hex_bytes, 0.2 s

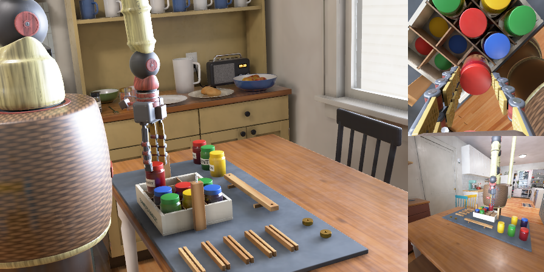R -174 438 1364, 0 100 0, -39 0 -92, 49. Camera 608, -2 26 96, 100 7 0

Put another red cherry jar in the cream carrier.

8017FE81580580B800A92
